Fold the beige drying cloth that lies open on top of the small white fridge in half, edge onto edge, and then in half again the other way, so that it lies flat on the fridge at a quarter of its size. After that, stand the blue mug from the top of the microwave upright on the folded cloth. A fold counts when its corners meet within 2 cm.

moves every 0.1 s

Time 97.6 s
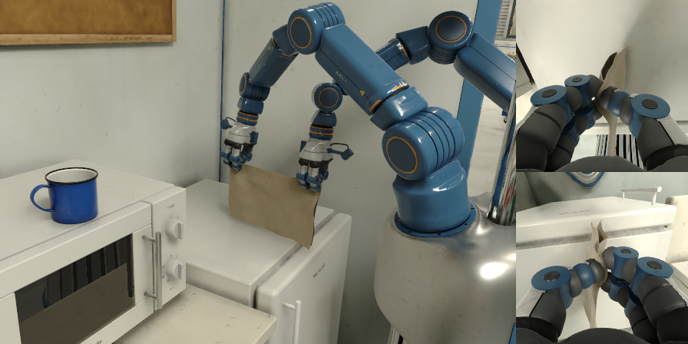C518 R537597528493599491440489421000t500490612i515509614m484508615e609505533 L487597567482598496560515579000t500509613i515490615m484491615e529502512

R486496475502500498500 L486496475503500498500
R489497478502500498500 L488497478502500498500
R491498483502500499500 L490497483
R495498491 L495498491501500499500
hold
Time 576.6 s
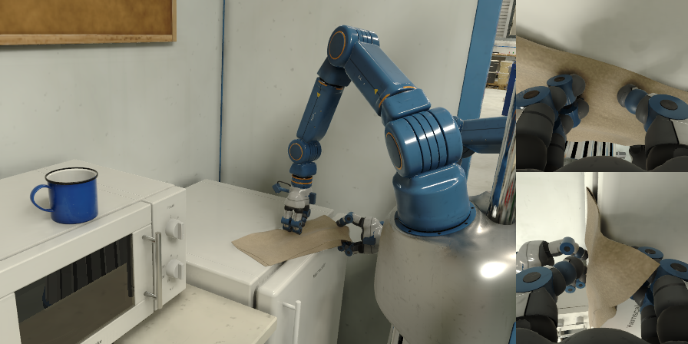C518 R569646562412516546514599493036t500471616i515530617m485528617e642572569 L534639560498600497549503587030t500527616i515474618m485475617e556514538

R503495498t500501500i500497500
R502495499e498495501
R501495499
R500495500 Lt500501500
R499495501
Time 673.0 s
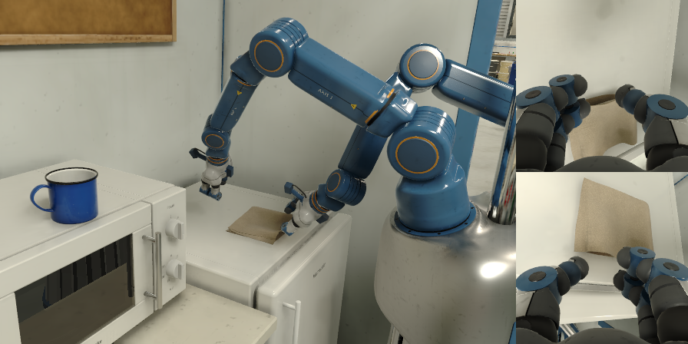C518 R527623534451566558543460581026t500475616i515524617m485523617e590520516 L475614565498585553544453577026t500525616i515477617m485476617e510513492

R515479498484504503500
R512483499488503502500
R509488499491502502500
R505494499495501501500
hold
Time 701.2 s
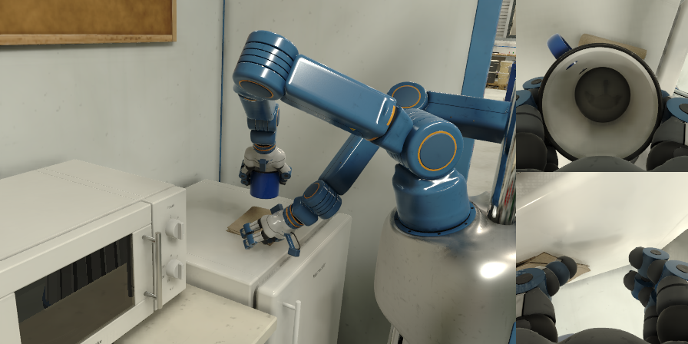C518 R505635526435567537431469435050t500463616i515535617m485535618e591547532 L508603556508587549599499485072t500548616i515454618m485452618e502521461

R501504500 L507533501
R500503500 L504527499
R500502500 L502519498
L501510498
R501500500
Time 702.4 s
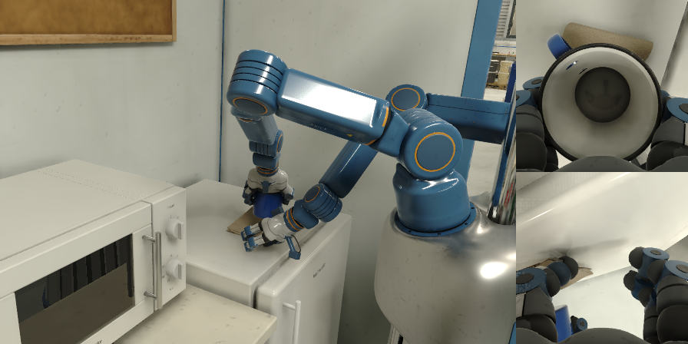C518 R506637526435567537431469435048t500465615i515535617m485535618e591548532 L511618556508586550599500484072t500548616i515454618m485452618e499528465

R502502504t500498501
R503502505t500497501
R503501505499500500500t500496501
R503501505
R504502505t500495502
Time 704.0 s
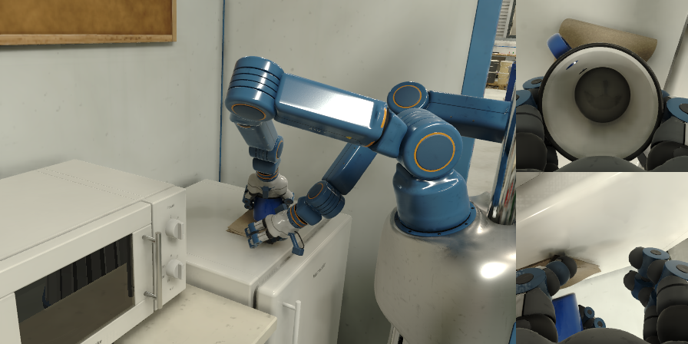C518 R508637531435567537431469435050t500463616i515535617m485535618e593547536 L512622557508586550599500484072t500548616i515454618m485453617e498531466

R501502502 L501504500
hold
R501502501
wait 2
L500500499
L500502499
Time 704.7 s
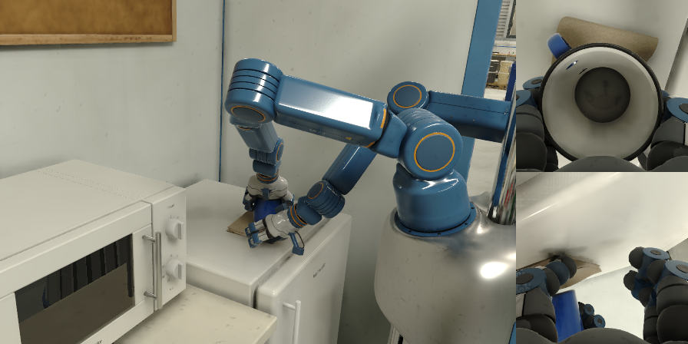C518 R508637531435567537431469435050t500463616i515535617m485535618e593547536 L512623557508586550599500484072t500548616i515454618m485453617e498532467

L500505500
L500506500
L500506500
Rt500496500 L500506499
L499505498
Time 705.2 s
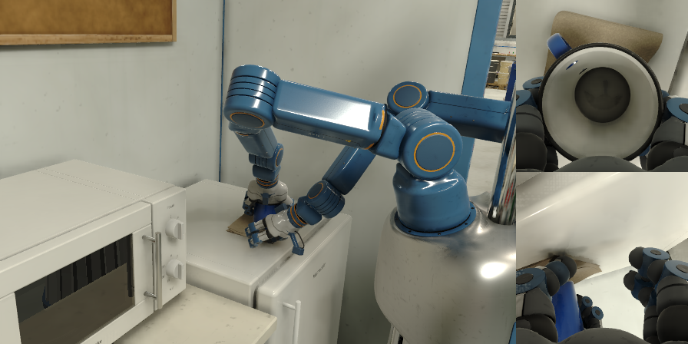C518 R508637531435567537431469435051t500462616i515535617m485535618e593547536 L512626557508586550599500484072t500548616i515454618m485453617e497535467

L499504497
L499504497
L499504497e499507497
L499504498e498510494
Rt500497501 L500504499e498511495
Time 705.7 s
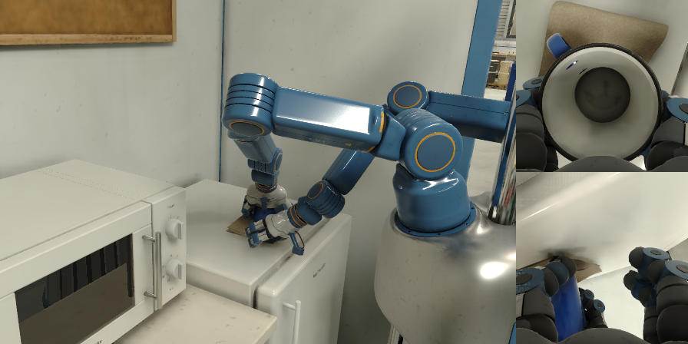C518 R508637531435567537431469435051t500462616i515535617m485535618e593547536 L511629555508586550599500484072t500548616i515454618m485453617e497538465

L500502500e499507498
L500501500
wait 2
L500500500
Rt500498501 L500501500
hold
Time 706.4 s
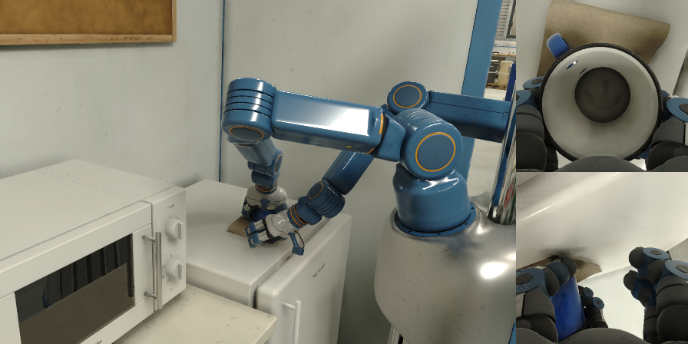C518 R508637531435567537431469435051t500462616i515535617m485535618e593547536 L511630555508586550599500484072t500548616i515454618m485453617e496540464

hold
R500502499
R499501498
R498499495
R497498493
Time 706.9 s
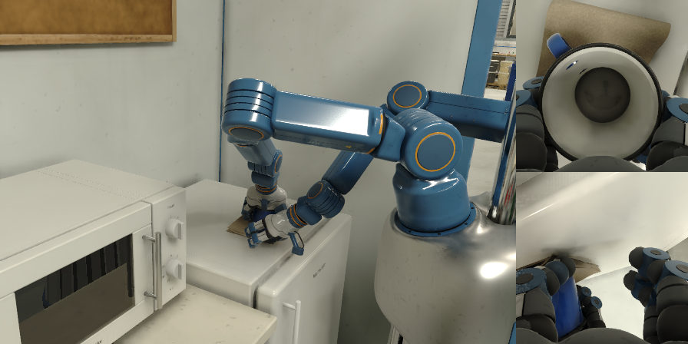C518 R508637530436567537431469435052t500461617i515535617m485535618e593546535 L511630555508586550599500484072t500548616i515454618m485453617e496540464

R496495492t500499500
R495493492t500501499
R495492492t500502499
R495491492
R495492494e499498498
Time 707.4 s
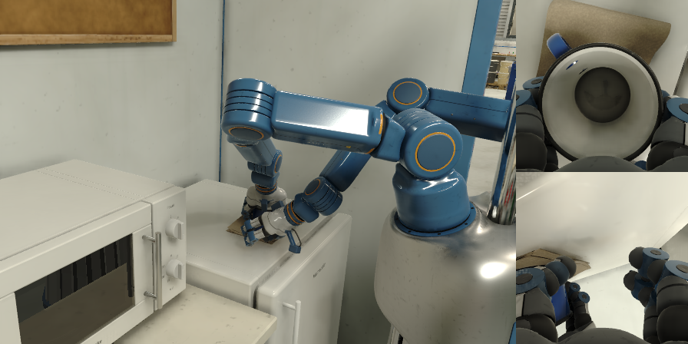C518 R506633526435567536431469435051t500462616i515535617m485535618e591544532 L511630555508586550599500484072t500548616i515454618m485453617e496540464

R496495495
R498498498
hold
hold
hold
L500501500
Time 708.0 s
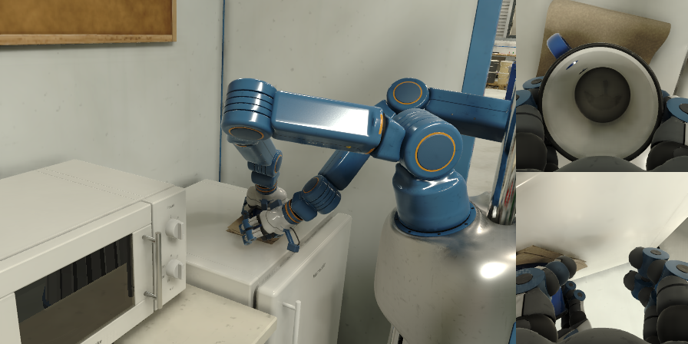C518 R504632525435567536431469435050t500462616i515535617m485535618e591544532 L511630555508586550599500484072t500548616i515454618m485453617e496540464

hold
hold
L500500499
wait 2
Lt500486498i499512498m501513498
Lt500495500i500504500m500504500
Lt500501500i500499500m500499500
Lt500501500i500499500m500499500
Lt500502500i500498500m500498500
Lt500502500i500498500m500498500
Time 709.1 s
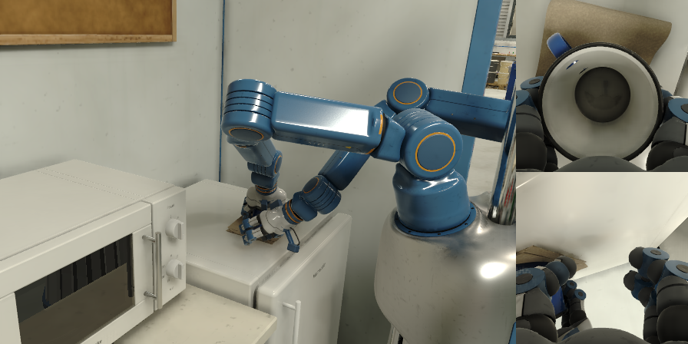C518 R504632525435567536431469435050t500462616i515535617m485535618e591544532 L511630555508586550599500484077t500551616i516451618m485450617e496541464

Lt500505500i500494500m500495500
Lt500512500i499487500m500490500
L500500500t500516500i499484500m500485500
Lt500515500m500486500
Li500491499
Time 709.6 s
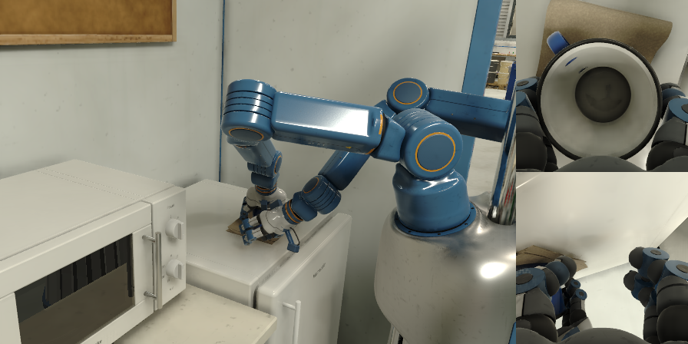C518 R504632525435567536431469435050t500462616i515535617m485535618e591544532 L511630555508586550599500484109t500567616i515436618m485435618e496541464

hold
Lm500498500
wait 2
R502498496
R505495493 L500499499
R511492488 L500491495499500501500
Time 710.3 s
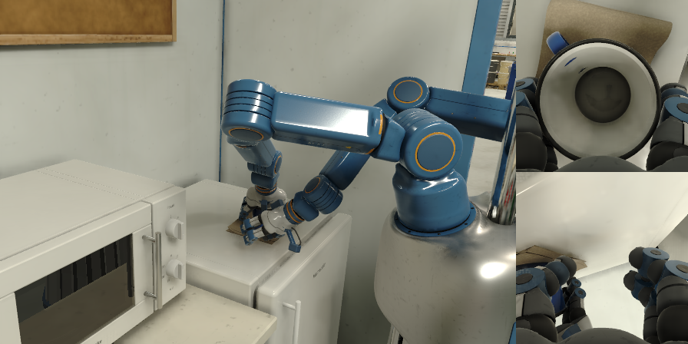C518 R505631524435567536431469435050t500462616i515535617m485535618e591543532 L511630555508586550599500484115t500570616i515433617m485432618e496541464

R516489484 L499483491
R520486485 L498478487498500500500
R523484488 L497475486498500500500
R525483496498502500500e512483512 L497475486498500500500
R527483503496504501500e517483517 L497474486498500500500
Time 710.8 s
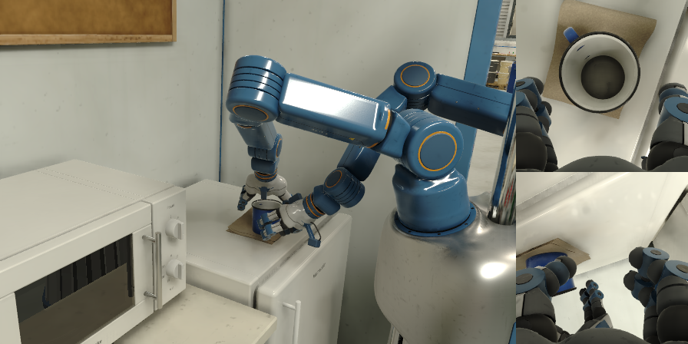C518 R517623517436567536430468436050t500462616i515535617m485535618e595534535 L510619549508588547599500484115t500570616i515433617m485432618e499529459

R529482508495505501500e520482518 L497470486497500501500
R531481510494506501500e524481520 L495466485496500501500
R534480514492507501500e528479521 L494460485496500501500
R537481518492507501500e534477523 L493456485495500501500
R540480522493507501500e540477524 L492454486494501501500
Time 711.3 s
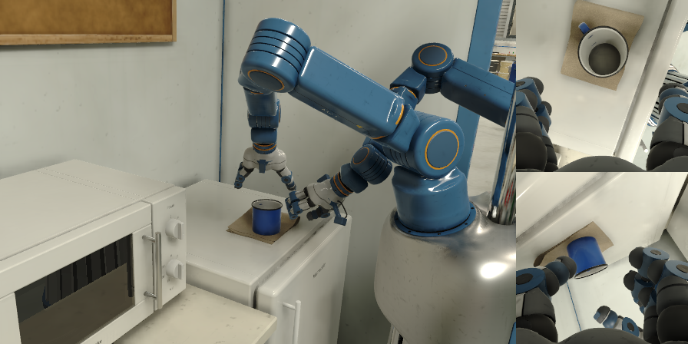C518 R535613525438571535424459449050t500462616i515535617m485535618e609523547 L507598540506591540599501484115t500570616i515433617m485432618e507513450

R542480526493507501500e545478523 L492455487494501501500
R540481529493507501500e547478519 L492458488495500501500
R535483528494506500500e545480514 L493462488495500500500
R525487521496504500500 L494471491496500500500
R515492513498502500500 L495481494
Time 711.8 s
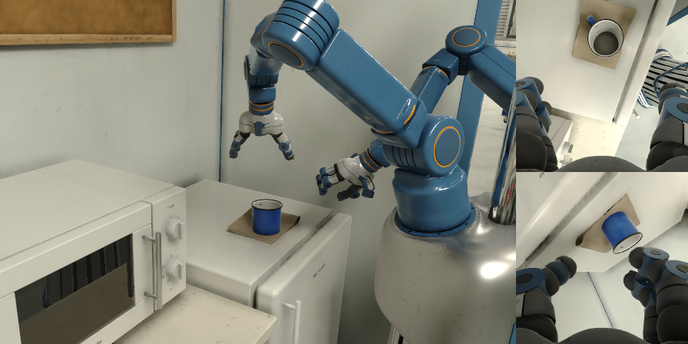C518 R554603539441574533420453463050t500462616i515535617m485535618e632512557 L504577534505595531599500483115t500570616i515432617m485432618e515503444

R507497507499501500500 L497491497499500500500
hold
hold
hold
hold
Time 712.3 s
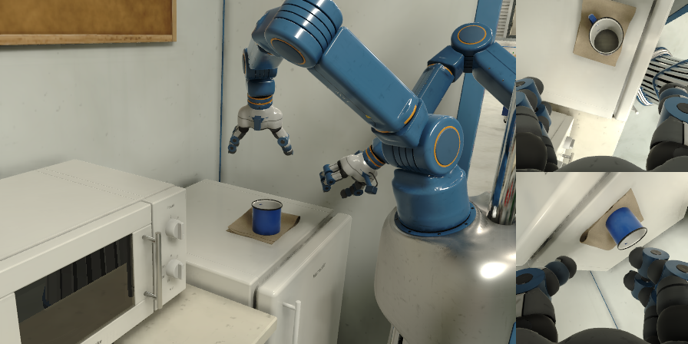C518 R556603541442574533420453464050t500462616i515535617m485535618e634511557 L503575533506595531599500483115t500570616i515432617m485432618e516503443

hold
hold
hold
hold
hold
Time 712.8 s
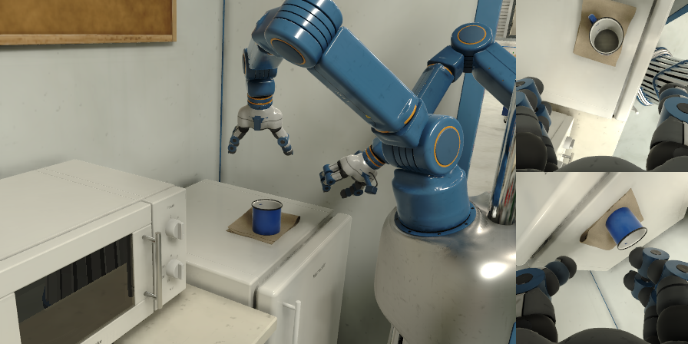C518 R556603541442574533420453464050t500462616i515535617m485535618e634511557 L503575533506595531599500483115t500570616i515432617m485432618e516503443

done
